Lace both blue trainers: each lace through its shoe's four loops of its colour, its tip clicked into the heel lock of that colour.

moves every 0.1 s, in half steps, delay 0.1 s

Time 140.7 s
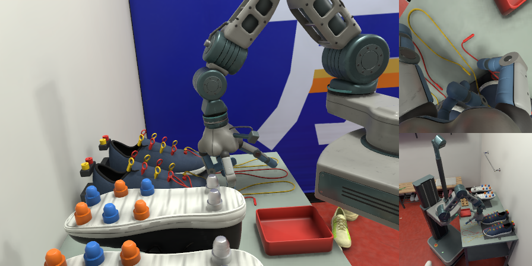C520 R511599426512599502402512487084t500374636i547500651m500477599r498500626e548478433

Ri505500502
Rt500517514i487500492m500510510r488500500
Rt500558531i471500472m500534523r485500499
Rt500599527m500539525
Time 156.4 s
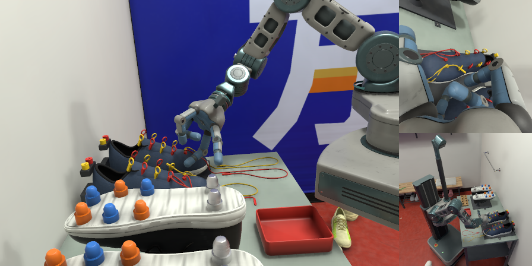C520 R482576432436552443430492571079t500383644i511500629m500481603r447500655e562488466

Rt500602507i505500497m500530516
Rt500563495i504500498
Rt500527493i504500498m500506501r503500495
Rt500511496m500506501r503500495
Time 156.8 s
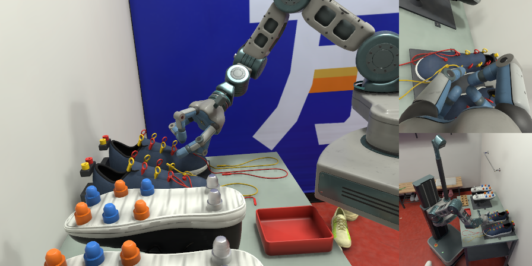C520 R482576432436552443430492571007t500490662i519500625m500515624r477500630e562488466

Rt500509496
Rr501500497
Rt500492501m500495502
Rt500492501m500495502r500500499
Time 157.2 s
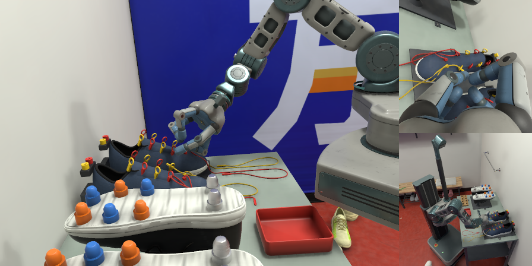C520 R482576432436552443430492571002t500499658i521500624m500520624r479500625e562488466

Rt500492500m500495502
Rt500475508m500495502
Rt500473508m500495501
Rt500473507m500495501
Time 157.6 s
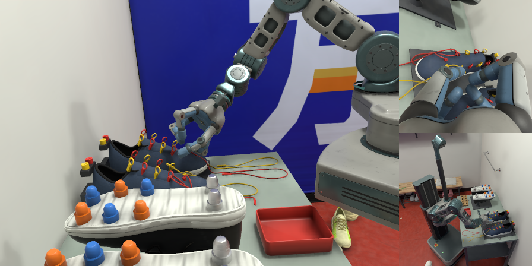C520 R482576432436552443430492571016t500479664i521500624m500513627r479500624e562488466

Rt500472503m500494500
Rt500472501m500494499
Rt500472499m500493497
Rt500474496m500493496
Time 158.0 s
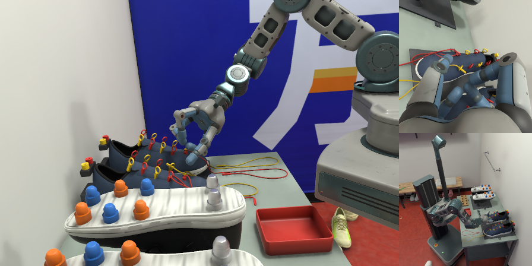C520 R482576432436552443430492571045t500443668i521500624m500507627r479500624e562488466

Rt500479495m500493496
Rt500483495m500493496
Rt500482493m500493495
Rt500489495m500494500
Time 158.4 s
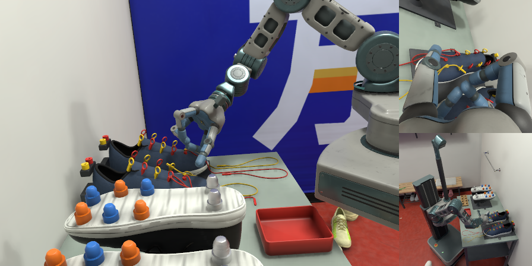C520 R482576432436552443430492571063t500416663i521500624m500498622r479500624e562488466

Rt500487494m500494494
Rt500482490m500494493
Rt500481489m500494492
Rt500484489m500494494
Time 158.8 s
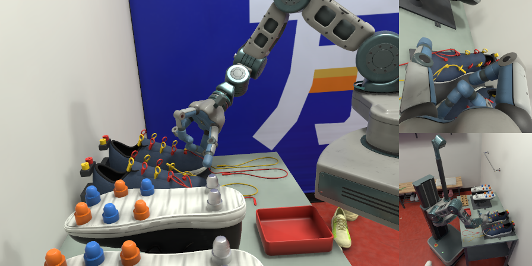C520 R482576432436552443430492571076t500396653i521500624m500491616r479500624e562488466

Rt500485488m500494494
Rt500486488m500495494
Rt500490491m500495494
Rm500495494
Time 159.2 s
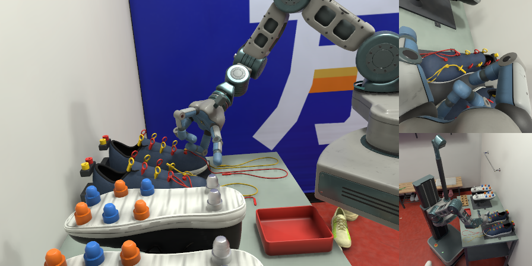C520 R482576432436552443430492571089t500377638i521500624m500485609r479500624e562488466

Rm500495494
Rm500495494
Rm500496493
Rm500497495
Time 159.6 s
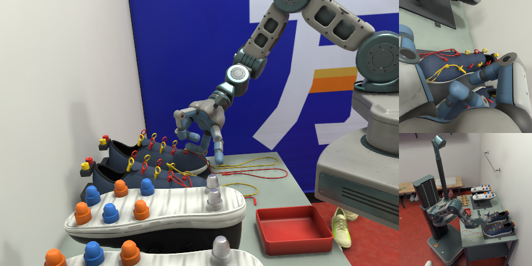C520 R482576432436552443430492571084t500376637i521500624m500479602r479500624e562488466

hold
R496504497
R493508495500498502500
R487514492497498504500
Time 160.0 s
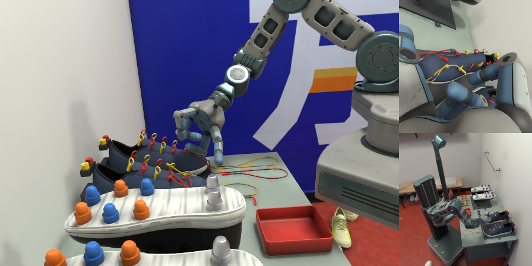C520 R481577431436552443430492571082t500376637i521500624m500477598r479500624e561488466

R483518490
R479522487497500504500
R478522487497498506500
R479524489
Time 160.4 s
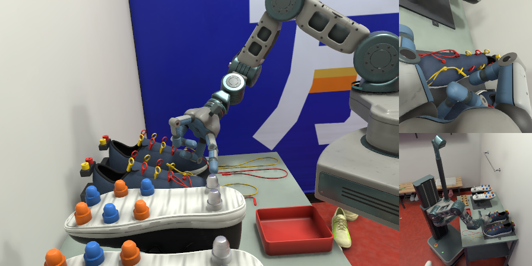C520 R477581429436550442429491570082t500376637i521500624m500477598r479500624e557492466

R479524489497498504500
R481520487
R483516488500500502500
R485510490
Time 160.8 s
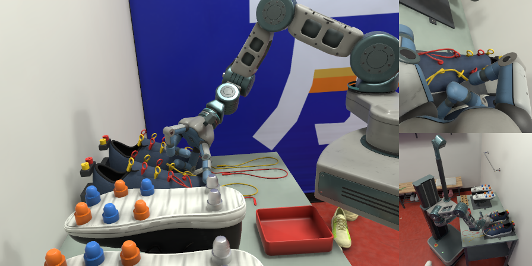C520 R473585426435547440429490569082t500376637i521500624m500477598r479500624e551498467

R489508491
R493506493
R495504495
hold
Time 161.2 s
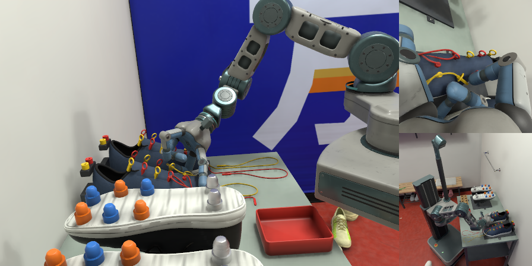C520 R471587424435547440429490569082t500376637i521500624m500477598r479500624e548500465

hold
hold
Ri495500502r505500502
hold
Ri495500502r505500502
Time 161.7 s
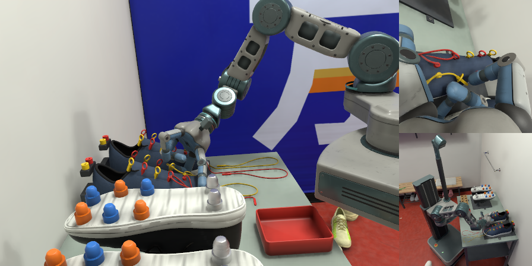C520 R471587424435547440429490570082t500376637i519500625m500477598r481500625e548500465

Ri495500502r505500502
Ri495500502r505500502
Ri495500501r505500501
Ri494500500r506500500
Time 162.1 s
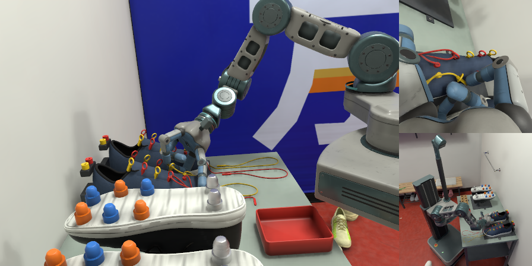C520 R471587424435547440429490570082t500376637i513500628m500477598r487500628e548500465

Ri494500499r506500499
Ri494500498r507500498
Ri493500497r507500497
Rr507500495
